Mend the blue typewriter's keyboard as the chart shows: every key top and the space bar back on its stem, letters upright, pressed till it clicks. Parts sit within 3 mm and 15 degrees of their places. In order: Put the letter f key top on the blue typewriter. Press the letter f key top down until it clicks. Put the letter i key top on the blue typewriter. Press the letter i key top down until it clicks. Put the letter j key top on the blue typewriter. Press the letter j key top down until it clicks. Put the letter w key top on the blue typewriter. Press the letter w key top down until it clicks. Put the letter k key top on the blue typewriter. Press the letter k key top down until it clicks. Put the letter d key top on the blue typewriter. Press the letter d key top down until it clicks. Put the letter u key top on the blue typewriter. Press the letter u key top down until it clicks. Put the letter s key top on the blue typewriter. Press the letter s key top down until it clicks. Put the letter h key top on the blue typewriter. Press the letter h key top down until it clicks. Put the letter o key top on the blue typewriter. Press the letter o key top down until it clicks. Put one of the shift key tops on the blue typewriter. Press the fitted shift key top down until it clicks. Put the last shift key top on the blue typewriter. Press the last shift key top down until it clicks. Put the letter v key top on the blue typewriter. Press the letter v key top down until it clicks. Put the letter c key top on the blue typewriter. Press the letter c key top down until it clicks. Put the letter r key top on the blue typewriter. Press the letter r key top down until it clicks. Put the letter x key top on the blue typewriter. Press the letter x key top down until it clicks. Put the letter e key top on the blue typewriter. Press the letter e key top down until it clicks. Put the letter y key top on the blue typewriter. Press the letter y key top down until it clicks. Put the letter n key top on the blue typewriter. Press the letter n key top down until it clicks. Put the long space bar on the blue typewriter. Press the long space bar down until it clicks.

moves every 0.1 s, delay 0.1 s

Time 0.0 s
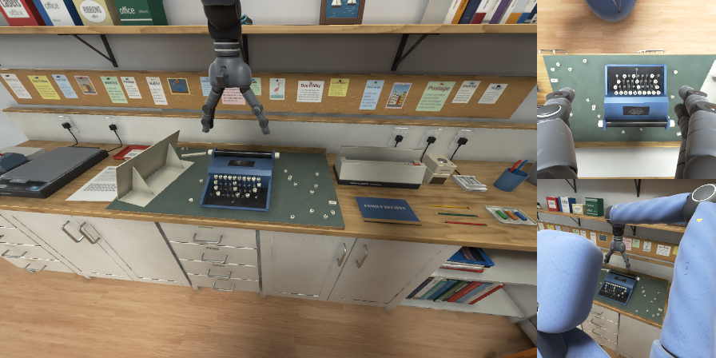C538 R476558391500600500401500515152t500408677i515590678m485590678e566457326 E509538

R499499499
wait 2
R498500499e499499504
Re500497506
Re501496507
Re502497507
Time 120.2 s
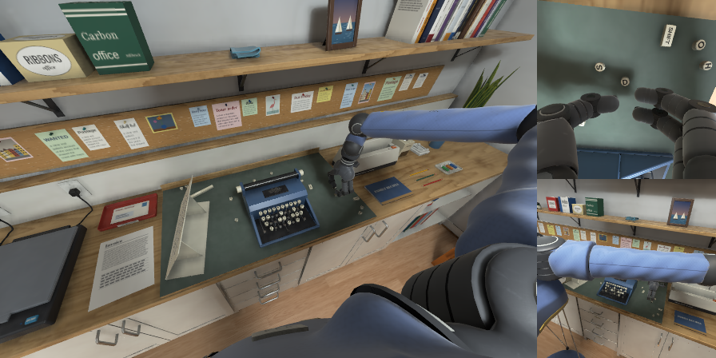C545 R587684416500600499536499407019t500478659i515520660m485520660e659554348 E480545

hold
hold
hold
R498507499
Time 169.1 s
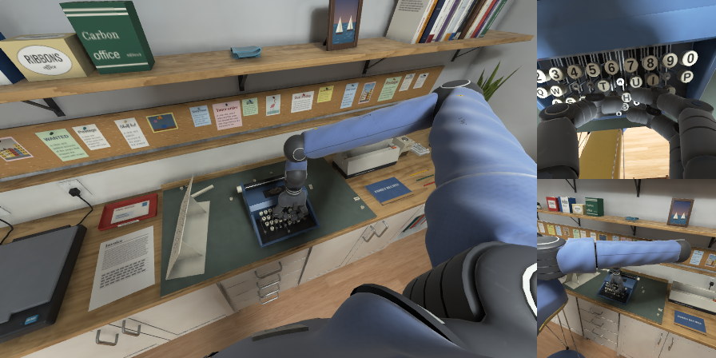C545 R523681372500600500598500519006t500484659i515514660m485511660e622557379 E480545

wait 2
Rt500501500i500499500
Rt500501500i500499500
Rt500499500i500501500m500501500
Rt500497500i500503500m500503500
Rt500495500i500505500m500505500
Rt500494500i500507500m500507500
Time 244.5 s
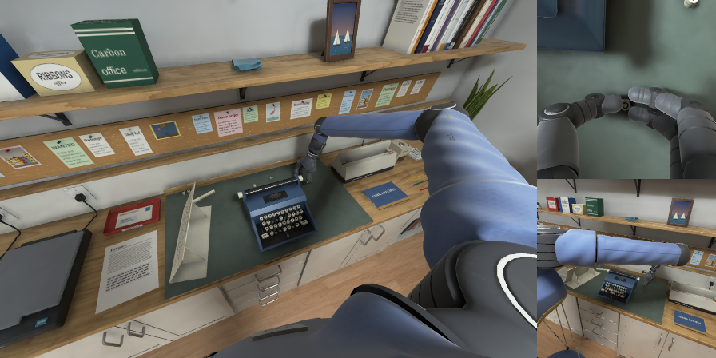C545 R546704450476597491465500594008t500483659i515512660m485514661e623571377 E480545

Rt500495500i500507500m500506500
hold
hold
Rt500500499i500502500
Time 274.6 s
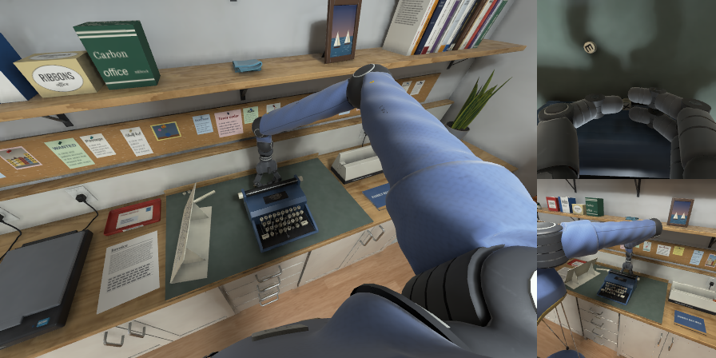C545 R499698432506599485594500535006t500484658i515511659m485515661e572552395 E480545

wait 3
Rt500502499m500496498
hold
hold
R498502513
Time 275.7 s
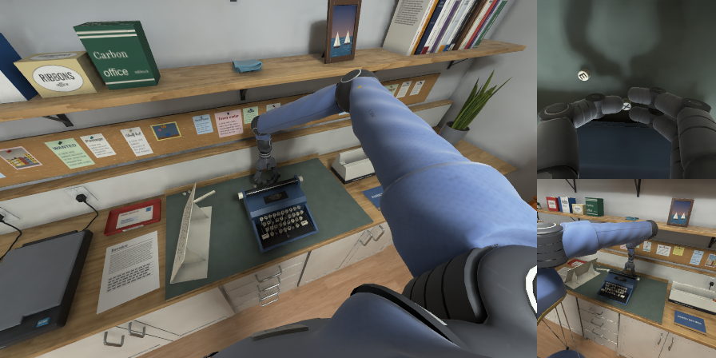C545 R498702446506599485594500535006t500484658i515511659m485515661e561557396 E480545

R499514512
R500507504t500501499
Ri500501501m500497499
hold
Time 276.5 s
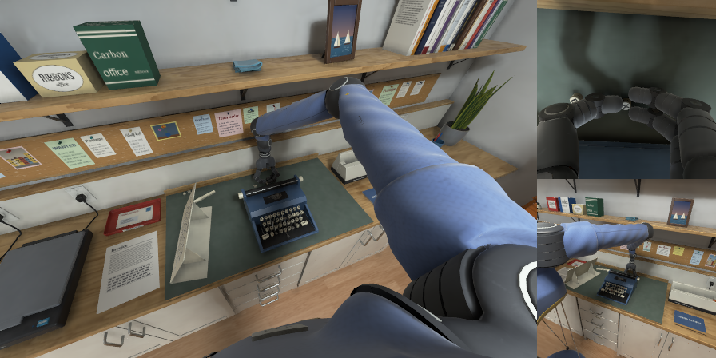C545 R497706450506599485594500535007t500484659i515512660m485514661e558560396 E480545

R499499498
hold
hold
hold
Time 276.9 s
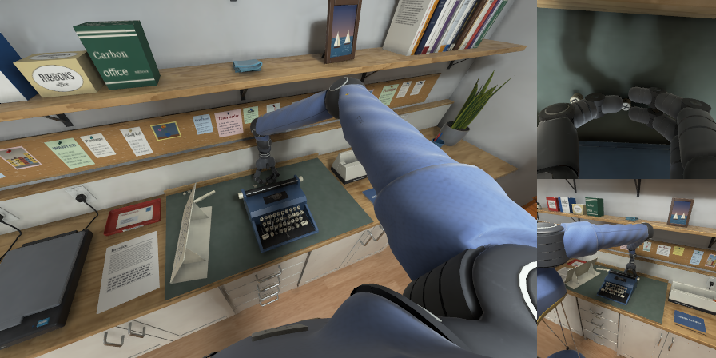C545 R497707450506599485594500535007t500484659i515512660m485514660e558560397 E480545

Rm500499500
Rt500500499m500499500
Rt500498500i500502500m500502500
Rt500497500i500503500m500503500
Rt500495500i500507500m500506500
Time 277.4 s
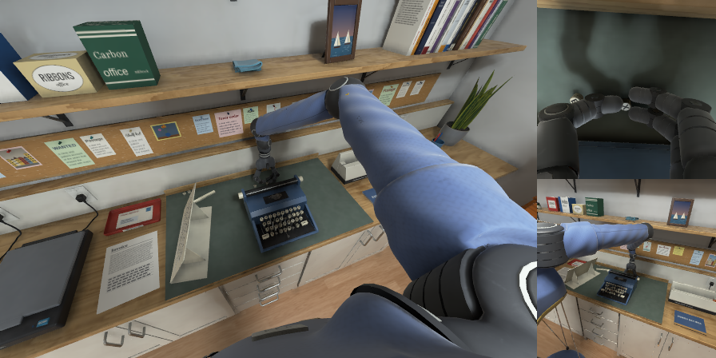C545 R497707450506599485594500535010t500482659i515513660m485515660e558561396 E480545

Ri500507500
hold
hold
hold
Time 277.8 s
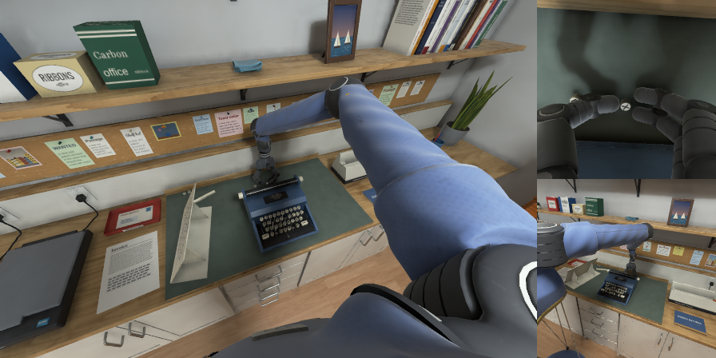C545 R497707450506599485594500535019t500479659i515520660m485520661e558560397 E480545

hold
R501498499501509500500
R502499499503525500500
R504499499504538500500
R505498499504542500500e529514496
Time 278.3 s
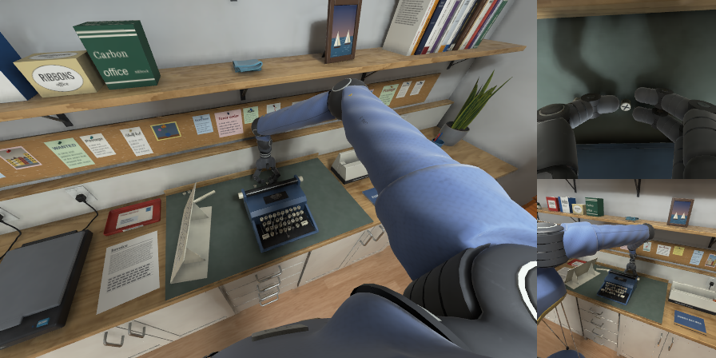C545 R498707450503599487599499512019t500479659i515520660m485520661e566563396 E480545

R502497495504542500500e527513496
R497498489504541499500e524514495
R494498488504541498500e518515496
R495499493504542497500e511516497
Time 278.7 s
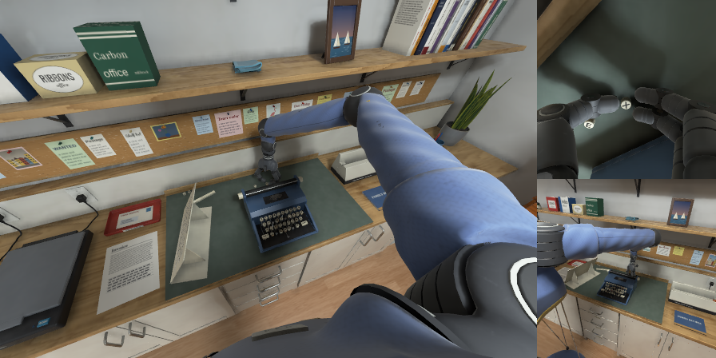C545 R497707447497600494588499453019t500479659i515520660m485520661e576568394 E480545

R497498499503542497500e504515497
R498498501503542497500
R498499500502532497500
R498501498501516498500
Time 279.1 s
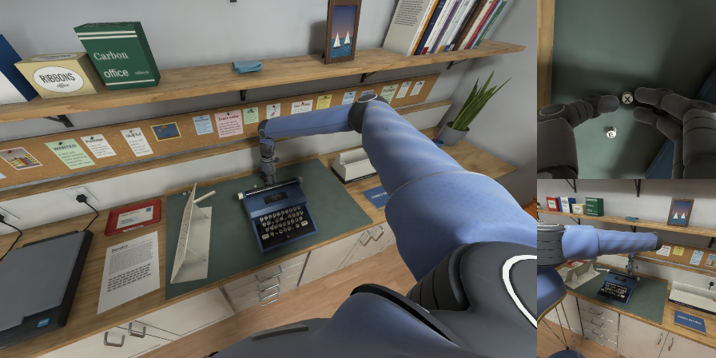C545 R496707447499600499552500415019t500479659i515520660m485520661e578573393 E480545

hold
R500498499
hold
hold
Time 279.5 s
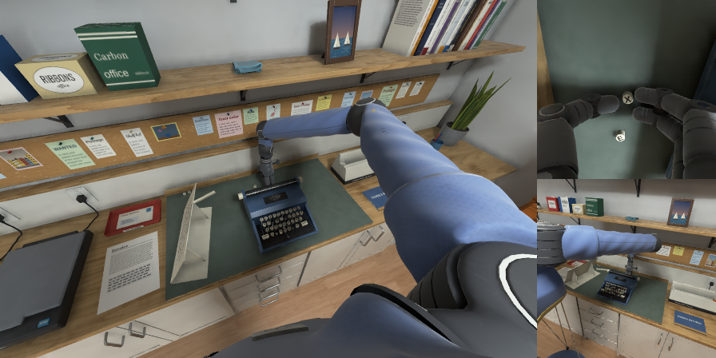C545 R496707447500600500539500408019t500479659i515520660m485520661e578574393 E480545

R499498497t500506500i500496500m500495499
R498498496i500495500m500494499
hold
Rt500499500i500501500m500499500
Rt500501499i500499500m500499500
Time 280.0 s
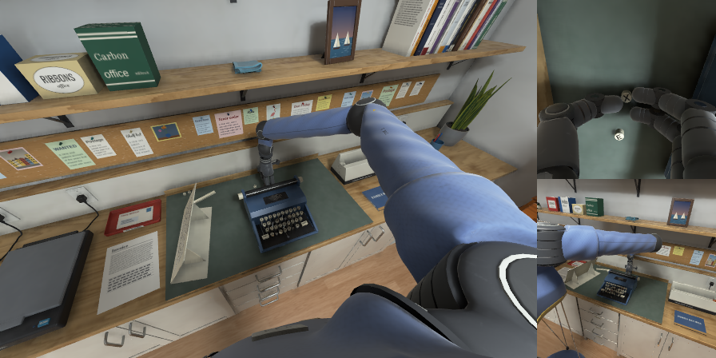C545 R496707447500600500540500408009t500484659i515516660m485515660e578574393 E480545

Rt500501500i500498500m500499500
Rt500501499i500498500
Rt500502499i500497499m500498499
Rt500501500i500499500m500499500
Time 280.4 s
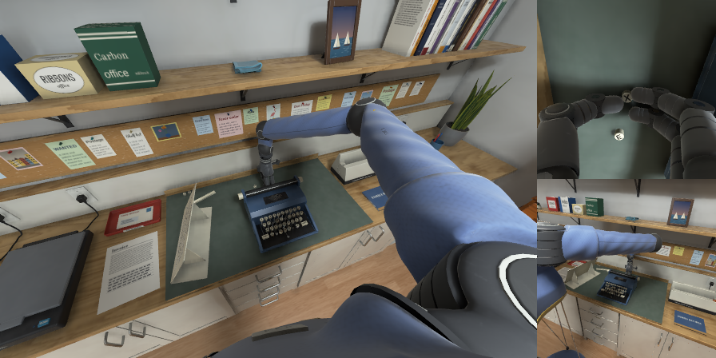C545 R496707447500600500540500408008t500484658i515515660m485514660e578574393 E480545

Rt500502499i500498499
hold
Rm500499500
hold
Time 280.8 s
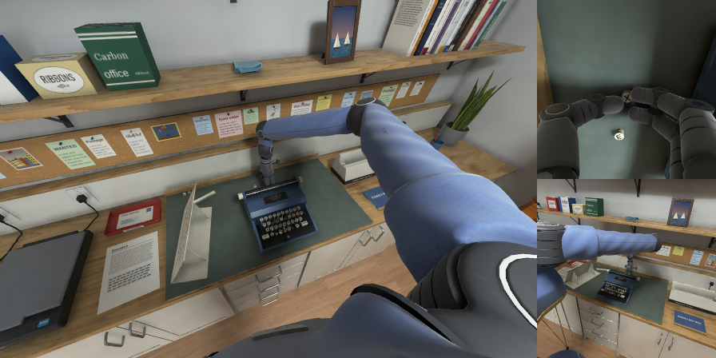C545 R496707447500600500540500408007t500485658i515515660m485513660e578574393 E480545

hold
R499495499
R499491499
R500485499
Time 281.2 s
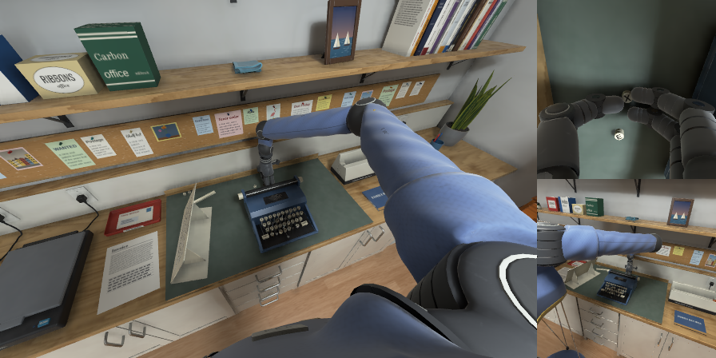C545 R496706447500600500540500408007t500485658i515515660m485512659e578573393 E480545

R500481498i500497499
R500480498t500502499
R500483499
R499490499
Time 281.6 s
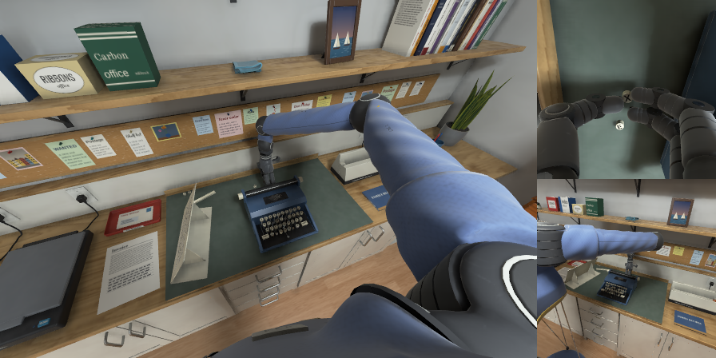C545 R496700447500600500540500408007t500485658i515515660m485512659e580570393 E480545

hold
hold
Rm500499499
R497498498t500503499
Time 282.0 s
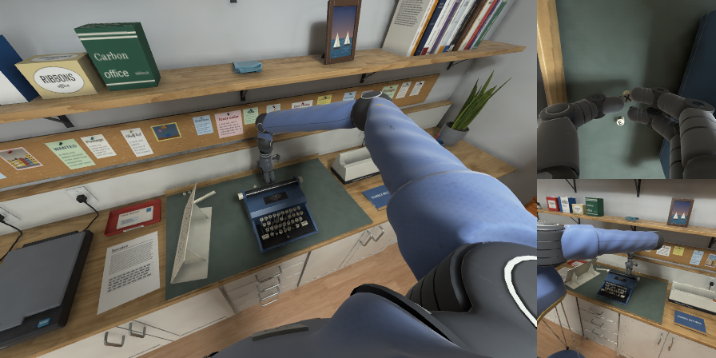C545 R496698447500600500540500408007t500485658i515515660m485512659e580569393 E480545

R485495494
R472493489
R460491484500500500500i500496498e472499505
R456491481
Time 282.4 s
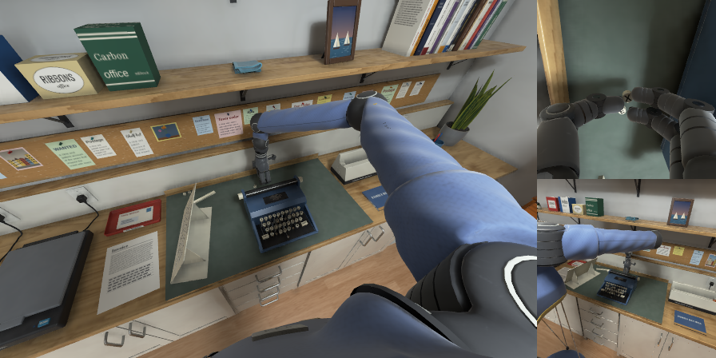C545 R486696443500600500539500408006t500485658i515515661m485512659e573569395 E480545

R458491482t500502499
R461491483
R465492483i500497498
R468493483
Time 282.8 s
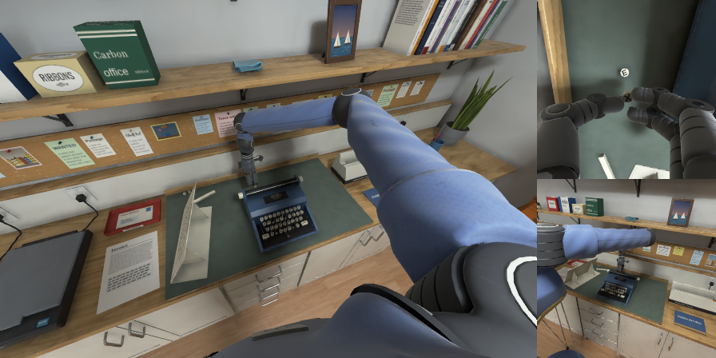C545 R471693437500600500539500408006t500485658i515515661m485512659e565568396 E480545

R471493483
R473494483
R475494484i500496498
R477494484
